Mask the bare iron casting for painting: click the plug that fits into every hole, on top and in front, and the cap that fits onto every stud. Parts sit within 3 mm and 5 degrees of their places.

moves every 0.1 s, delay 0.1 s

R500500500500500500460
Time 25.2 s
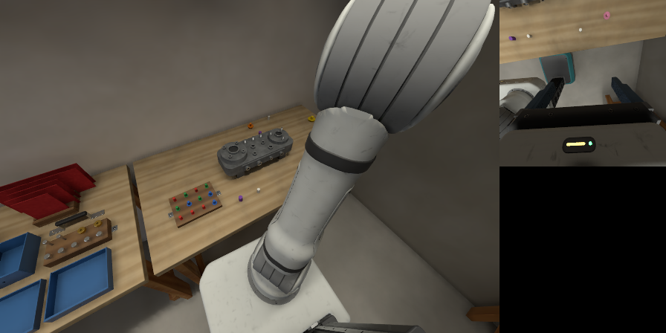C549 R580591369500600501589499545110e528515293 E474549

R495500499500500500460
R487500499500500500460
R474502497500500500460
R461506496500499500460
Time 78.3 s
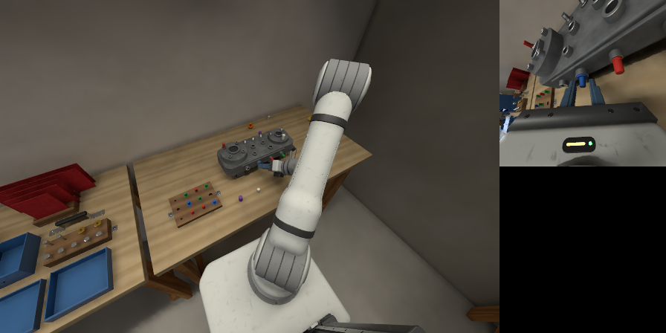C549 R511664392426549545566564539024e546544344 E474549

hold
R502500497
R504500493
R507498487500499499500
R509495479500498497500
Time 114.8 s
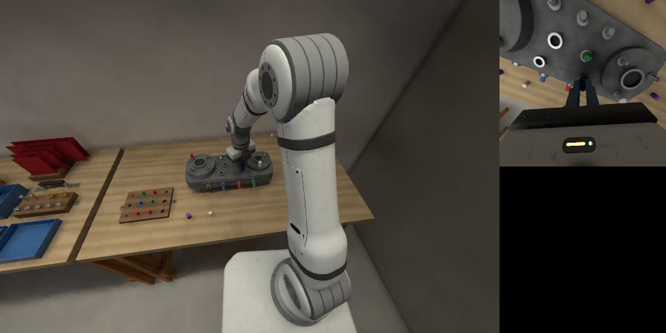C549 R488649376500600500578500562011e515527313 E497549

R500511500
R500511500
R500513500
R500514500
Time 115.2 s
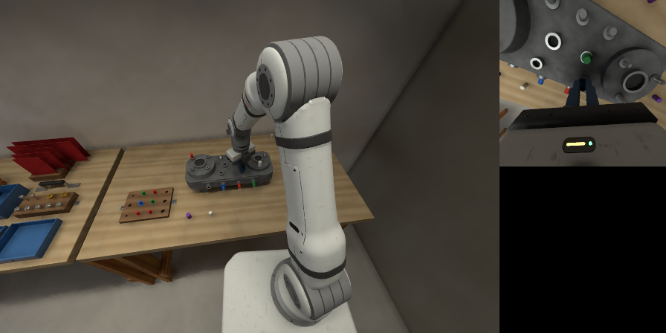C549 R488651377500600501578500562011e514528315 E497549

R500512499
R500505499
R500497499
R500495499
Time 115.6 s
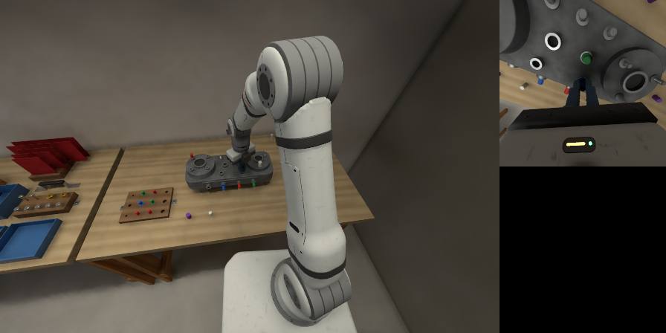C549 R488651376500600501578500562011e514528315 E497549

hold
hold
R500495499500500500515
hold
hold
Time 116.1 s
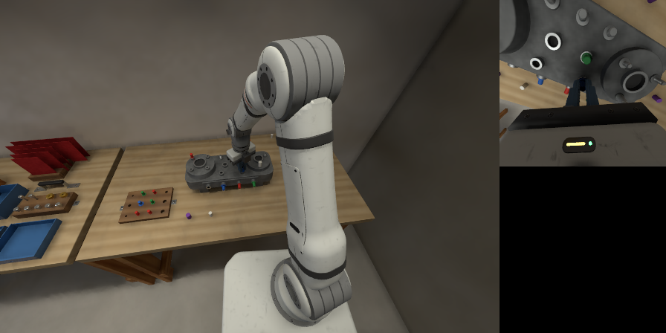C549 R488651376500600501578500562015e515527314 E497549

R500499500499500500500
hold
hold
R501497499
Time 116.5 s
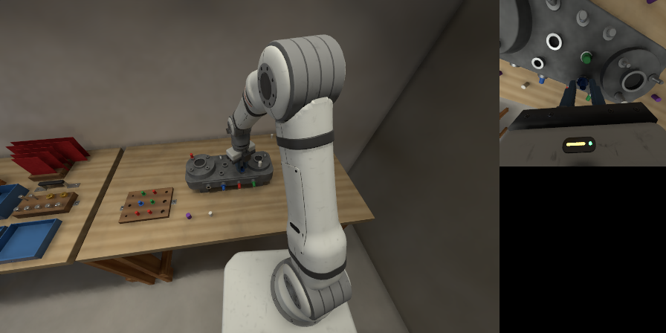C549 R488650376500600500578500562026e515527314 E497549

R500493499
R498485499
R494475499
R486469497
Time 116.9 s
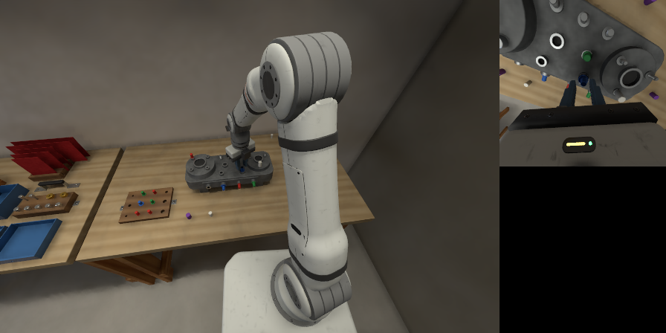C549 R488645376500600500578500562026e516526312 E497549

R475469493
R464475490
R455485488
R449494488
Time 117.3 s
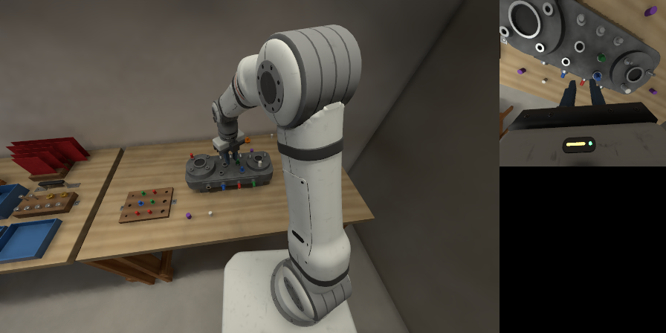C549 R476633373500600500578500562026e514523305 E497549

R447502487
R448507486500500500500
R448509486
R448511487
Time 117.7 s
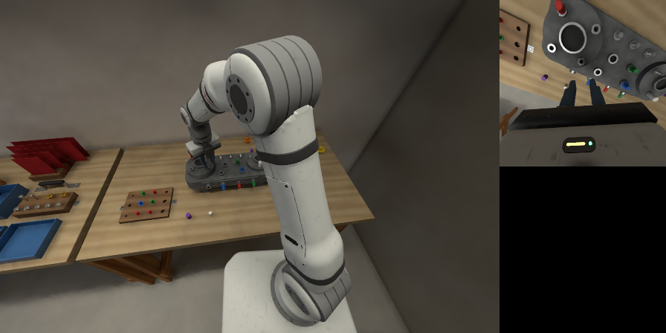C549 R453634367500600500578500562026e505526305 E497549

R449513487
R449514487
R449515487
R449517487
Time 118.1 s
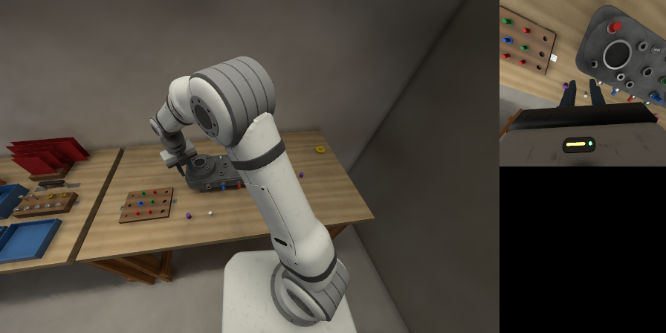C549 R431640361500600500578500562026e492532307 E497549

R450518487
R451519488
R451520488
R451521488
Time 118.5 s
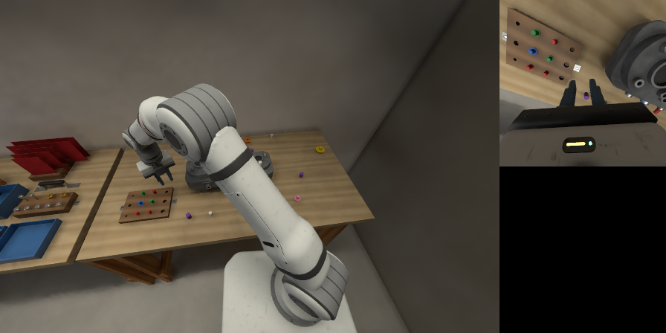C549 R410648355500600500578500562026e478542308 E497549

R451522487
R453524488
R454526488
R459528490
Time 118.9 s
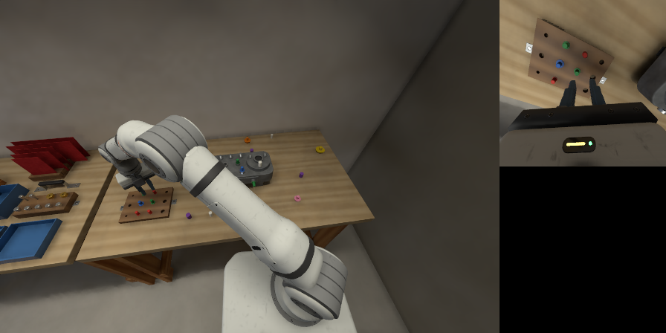C549 R389658349500600500578500562026e464556308 E497549

R466530492
R477528495
R488525497
R496519499
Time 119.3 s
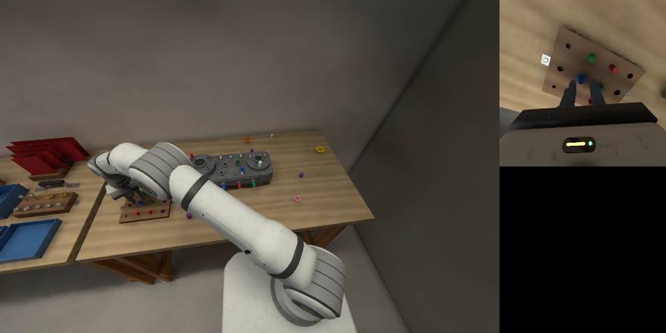C549 R377670346500600500578500562026e453572308 E497549

R500513500
R500507500
hold
hold
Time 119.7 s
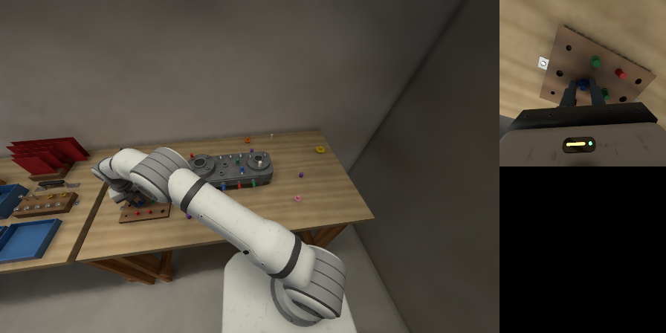C549 R376675346500600500578500562026e451575309 E497549

hold
R501499500500500500475
hold
R500500500
hold
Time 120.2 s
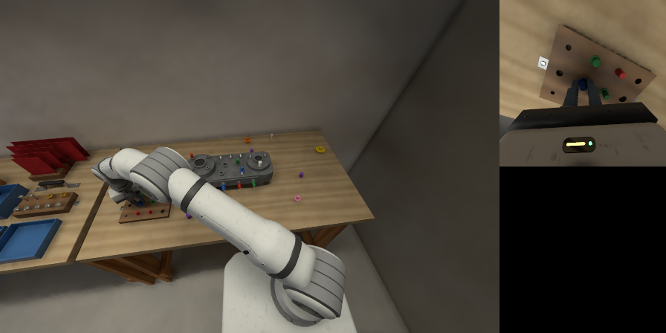C549 R376675346500600500578500562013e451575309 E497549

hold
R500500500
R500498500
R500493500
R501485501
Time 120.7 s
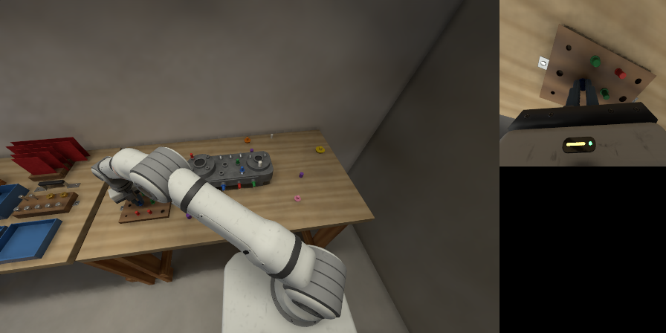C549 R376674346500600500578500562010e452575309 E497549

R503476501
R509468503
R518464507
R527464511
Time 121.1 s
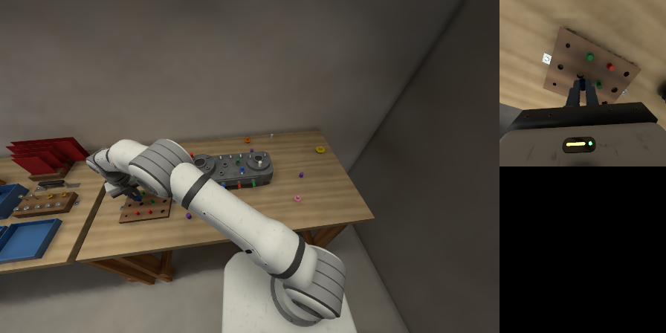C549 R379663347499600500578501562010e454569308 E497549

R535467514
R541471517
R544475518
R545478519
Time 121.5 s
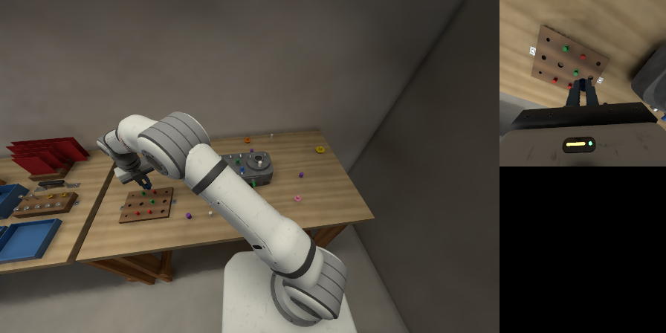C549 R394650354499600500578501562010e465554309 E497549

R545480519
R546481519
R547483519
R548485520
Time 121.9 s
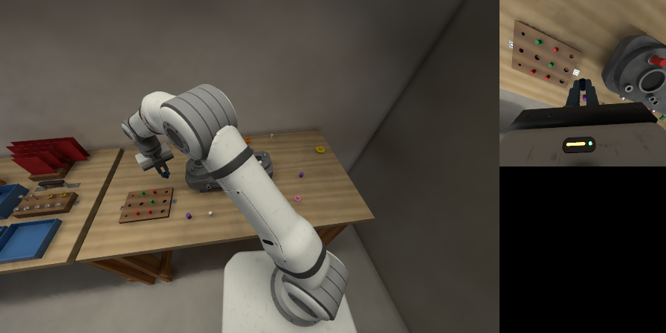C549 R414642362499600500578501562010e478543310 E497549

R548486520
R548488520
R548490520
R548492520
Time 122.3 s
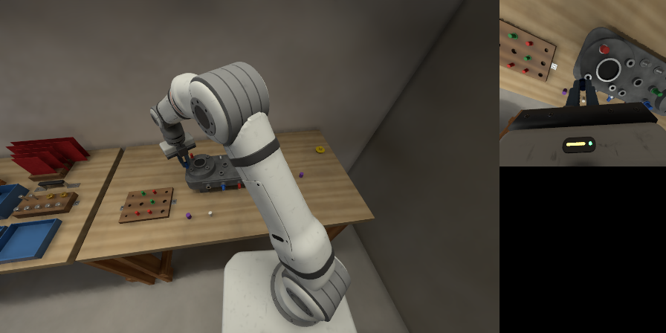C549 R434636371499600500578501562010e490535311 E497549

R548494520
R548498520
R548503520
R543510518
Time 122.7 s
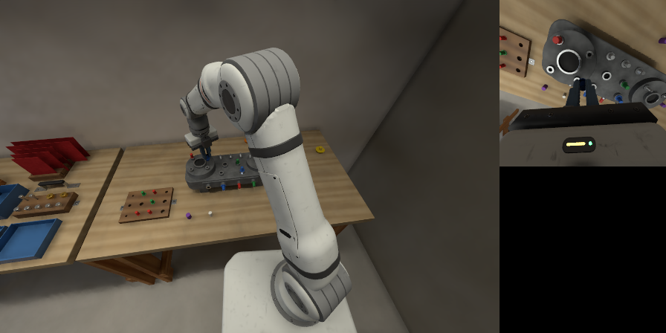C549 R455635380499600500578500562010e501531313 E497549

R534518514
R522520509
R511516505
R504510501
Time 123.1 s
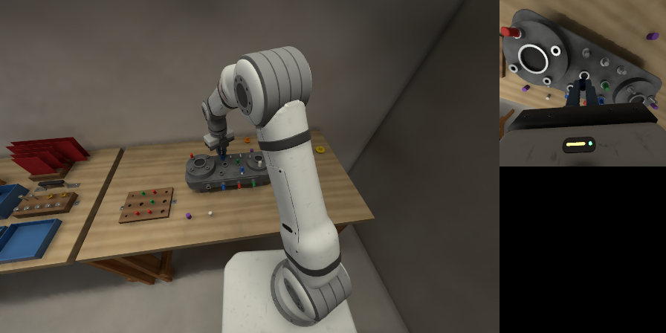C549 R467642385500600500578500562010e506532317 E497549

hold
hold
hold
hold
R500504500
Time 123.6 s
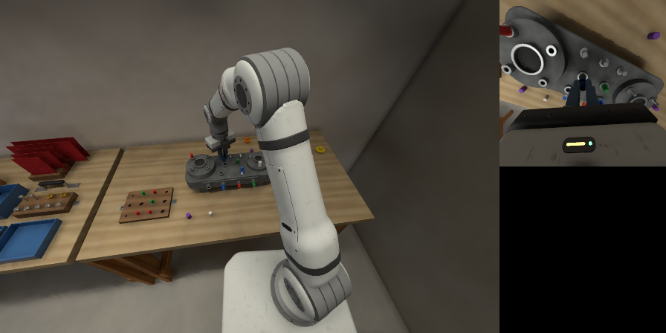C549 R468643386500600500578500562010e506532318 E497549

R500508500
R500510500
R500510500
R500510499
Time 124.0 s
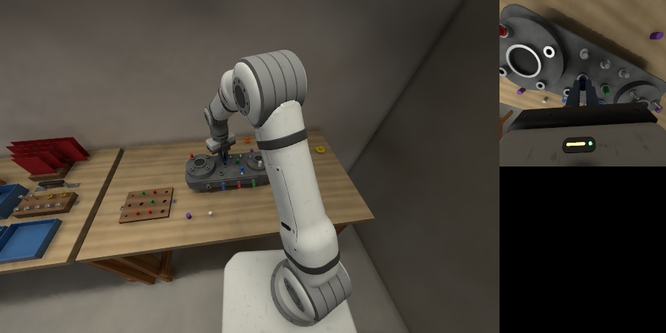C549 R468647386500600500578500562010e505533319 E497549

R500510499
R500510500
R500510500
R500511500
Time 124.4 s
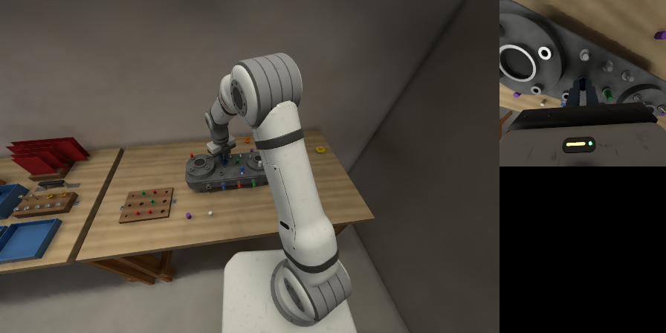C549 R468651386500600500578500562011e504535321 E497549

R500515500
R500516500
R500514500
R500506500
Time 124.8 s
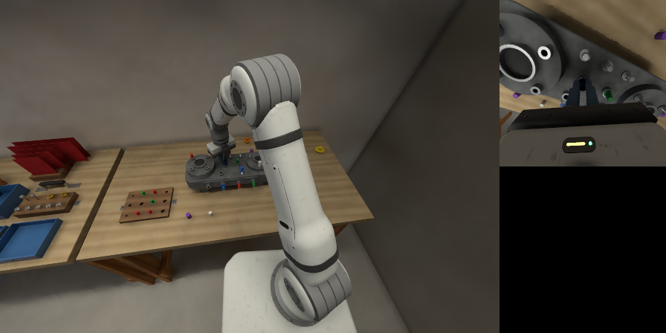C549 R468651386499600501578500562011e503535322 E497549

R500498500
R500496500
hold
hold
R500496500500500500515
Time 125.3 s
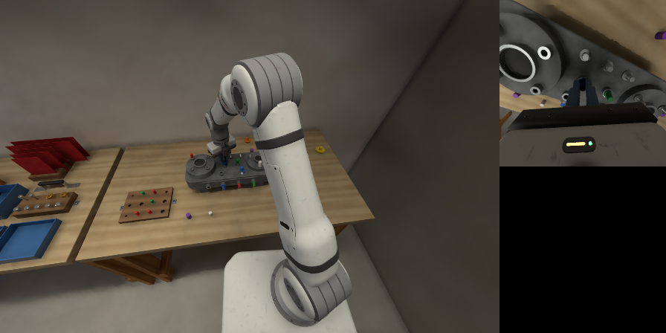C549 R468651385500600501578500562011e504535321 E497549

hold
hold
hold
hold
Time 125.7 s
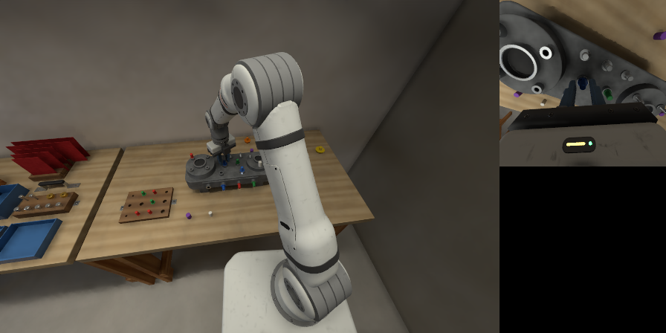C549 R468650386499600501578500562026e504534321 E497549

hold
R500498500
R500493500
R498486499
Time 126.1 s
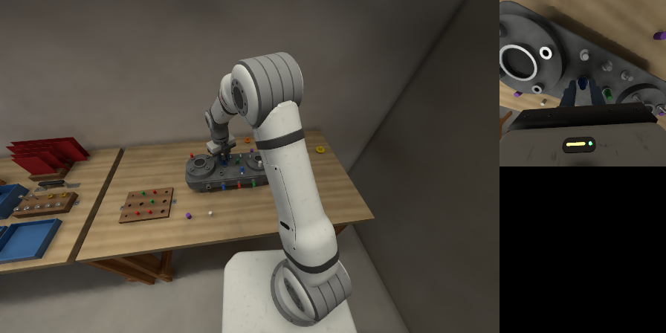C549 R468649386500600501578500562026e504534321 E497549

R495478498
R485477495
R472480492
R459488489
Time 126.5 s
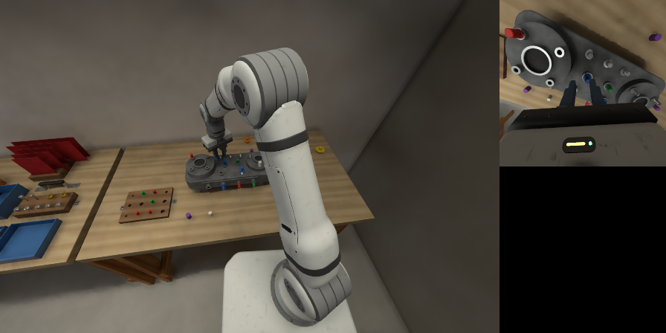C549 R463641384500600501578500562026e505532317 E497549

R451496487
R447503485
R446506484
R446508484
